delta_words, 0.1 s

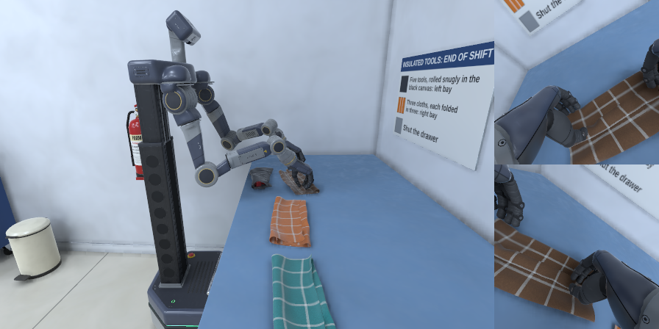R 225 440 1081, 3 99 16, 100 -4 6, 7, tips 15 37 123, 21 58 125, 4 59 125, -12 56 122, -28 58 110. L 225 414 1261, 4 99 -15, -100 3 -6, 40, tips 15 -20 124, 21 -74 125, 4 -74 126, -13 -75 122, -27 -77 110. Base. Camera 1282, -1 30 95, 100 4 0

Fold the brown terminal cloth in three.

R left 5 tipaway 0 close 3t500501501i500497501m500496501r500495500l500494500 L right 0 open 1t500500500i500500500m500500500r500500500l500500500 B500500500
